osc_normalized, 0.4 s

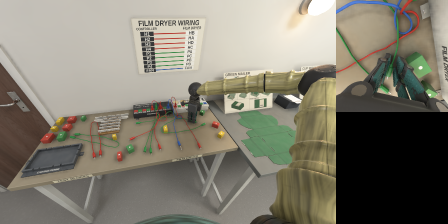R 728 -382 21, -2 -2 -100, 72 -69 0, 18. Base. Head -17 38. Camera 133 -26 611, 75 -23 -61, -29 -96 0

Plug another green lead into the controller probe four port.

[0.000, -0.003, 0.001, 0.000, 0.000, 0.000, 1.00, 0.000, 0.000, 0.000, 0.000, 0.000]
